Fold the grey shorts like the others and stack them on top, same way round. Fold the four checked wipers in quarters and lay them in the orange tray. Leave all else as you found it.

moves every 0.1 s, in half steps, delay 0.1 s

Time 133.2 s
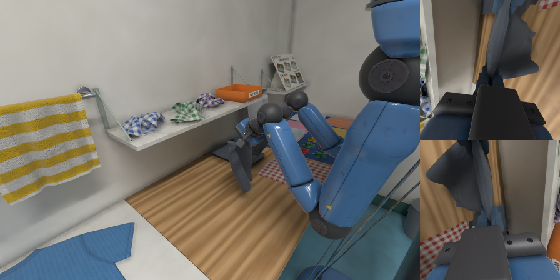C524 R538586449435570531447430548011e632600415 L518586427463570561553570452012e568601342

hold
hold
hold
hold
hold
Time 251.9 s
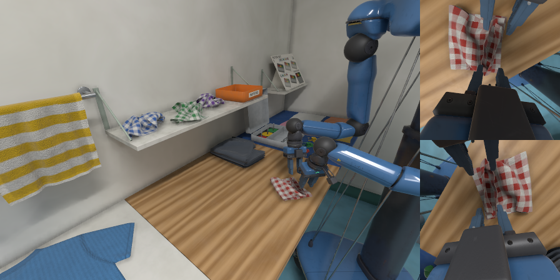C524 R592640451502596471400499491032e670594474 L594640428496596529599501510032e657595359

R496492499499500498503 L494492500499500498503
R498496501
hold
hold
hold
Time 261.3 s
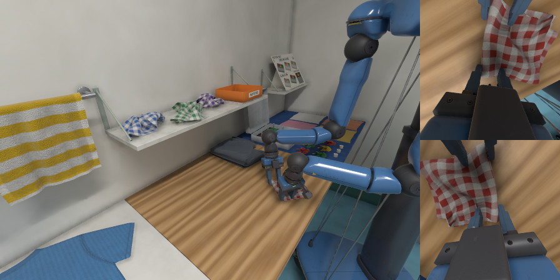C524 R568654450509595471401505486038e643595472 L573653423501596530599495514038e643595369

L500502500
R502506499502500499492 L501502502500500500492
R504506501 L502502501
R504506501500500500490 L504502501500500500490
R506504500 L504502501500500500495
R509506502500500500490 L506500500500500500490
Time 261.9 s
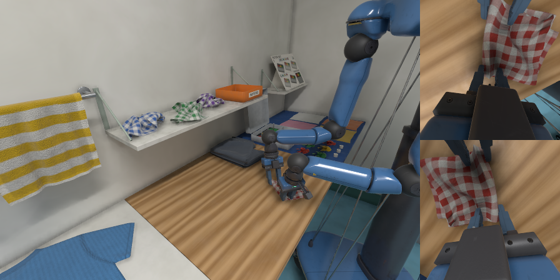C524 R569654450509596472401505486034e643595472 L574654423500596530599495514028e644595368

R507506502500500500490 L506502500
R506506500500500500490 L504504501499500498497
R506506500 L504504501
R506506500500500500494 L507504502500500500494
R509508502 L509504502
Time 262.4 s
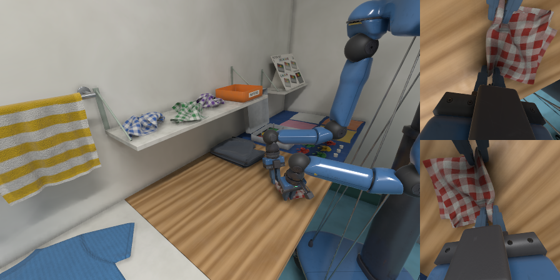C524 R570653451509596472401505486015e645595472 L575654424501596529599495514016e644595368

R509506502500500500494 L509506502499500498497
R509506502500500500494 L509506502
R508506500 L509504502
R509506502 L511504501
R509506502
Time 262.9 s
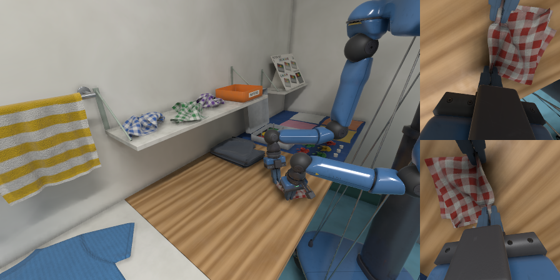C524 R572653451508596472401505486009e646595472 L576654424500596529599496514006e646595367

L506504500
R506504500
L504506501
R504506501
hold
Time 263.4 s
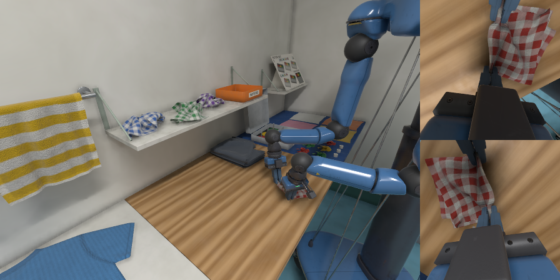C524 R572653451508596472401505486009e647595472 L577654424500596529599496514006e646595367

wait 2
R504498501500500500500 L504498501500500500500
R506490500499500502500 L506488500
R508474500499500504500 L504470501499500504500
R509456502500500508500 L506454500500500508500
R511440501499500511500 L508438500499500511500
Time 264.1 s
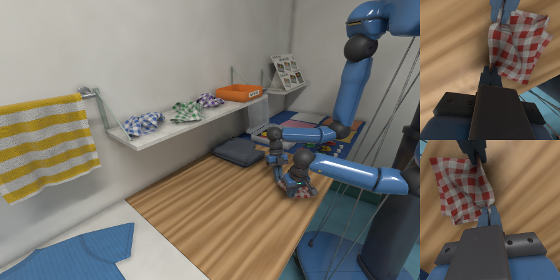C524 R574649451506596471401502486008e650595472 L578649424498596529599498514006e648596366

R513428501497502513500 L506424500497502513500
R515420500498502515500 L509420502498502517500
R515418502498502517500 L511418503498502517500
R513418503498502517500 L509418504498504517500
R511418501496502518500 L506418500498504517500
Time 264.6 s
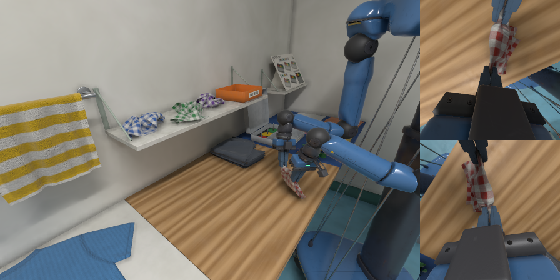C524 R577628452491595470402487488008e658595473 L581628425484595527598513512006e652595364

R506418498497504519500 L502418499499504519500
R497418495499504519500 L495418497497504521500
R481422484499504521500 L481422484497504521500
R468428473497506521500 L466430472499506521500
R457436464497506519500 L453438463499506519500
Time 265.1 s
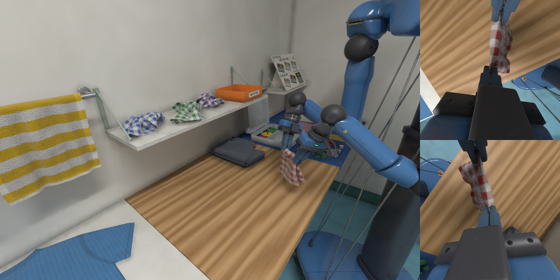C524 R576605449472591469406468492006e660595473 L579605422467590527594532508006e651595364

R451444457499504519500 L447444458499504519500
R449448456499504519500 L445448457498504517500
R449448458498504517500 L445448457498504517500
R452446459498504517500 L445446459499504519500
R454442461499504519500 L446444463499504519500
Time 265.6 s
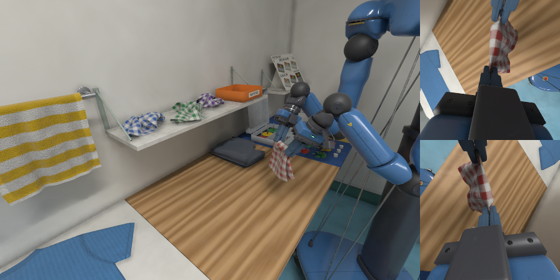C524 R562590438455584469412452497006e647595471 L564590410453584528588548503006e644595368

R458436468499504521500 L450436470499504521490
R461430477499506521500 L456428477500504523500
R463424487500504523500 L460422488500502523500
R464420495500502523500 L460422496500502523500
R462420504500502523490 L458422505500502523500
